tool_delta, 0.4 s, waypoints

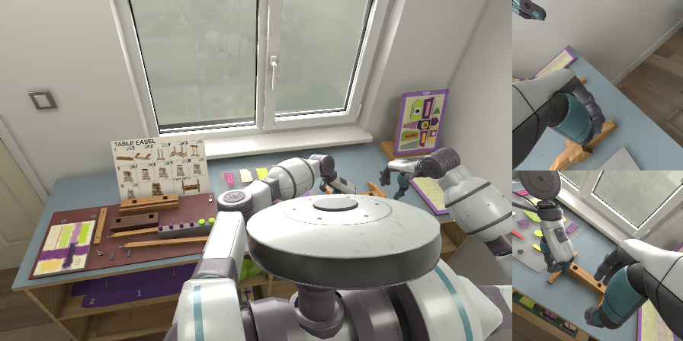R 541 835 843, 0 100 0, -27 0 96, 56, tips 21 20 153, 30 96 154, 6 97 154. L 390 1013 907, 0 100 0, -100 0 3, 0, tips 19 -54 149, 28 -63 154, 5 -62 153. Base. Camera 1112, 1 67 75, 100 -2 0

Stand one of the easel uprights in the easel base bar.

R499500501500500500501t500499500i500500500m500500500 L500499501500500500501t502498499i503503499m500500500 B502538490
